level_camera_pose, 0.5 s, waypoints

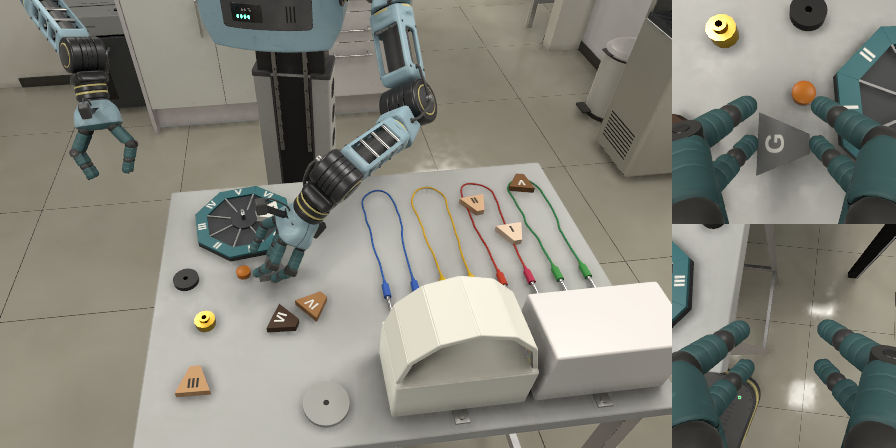R -459 676 825, 14 83 -55, -97 0 -23, 52, tips 19 -34 131, 19 34 131, -19 34 131, -19 -34 131. L -135 736 630, -59 79 -13, -22 0 98, 41, tips 19 29 131, 19 -29 131, -19 -30 131, -19 30 131. Base. Camera 786, -1 71 70, 100 1 0
R385669456514583445403500477052t500500500i500500500m500500500r500500500 L466684407441579487478500598041t500500500i500500500m500500500r500500500 B500500500

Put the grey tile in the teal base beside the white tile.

Ri500501500 L465682412443580479465500594042t500501500m500503499r500497499
